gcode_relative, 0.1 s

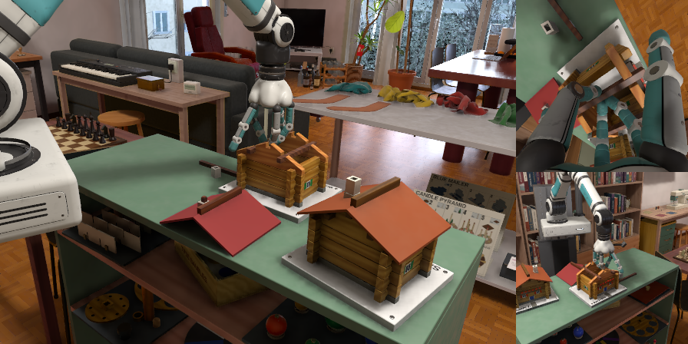R 635 143 128, 0 1 -100, 34 -94 -1, 11, tips 0 -15 146, 97 -32 142, 8 11 146, -7 11 146, -95 -31 143. Base. Camera 87 -694 470, 49 78 -39, 85 -52 3

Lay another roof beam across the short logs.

G91 G1 X0.0 Y0.0 Z0.0 A0.0 B0.0 C0.0 S14.8
M100 (thumb) 0.0 -3.1 1.0
M100 (index) 3.1 -1.0 -2.1
M100 (middle) 1.5 3.1 0.3
M100 (ring) -1.6 3.1 0.3
M100 (little) -3.0 -0.8 -1.9
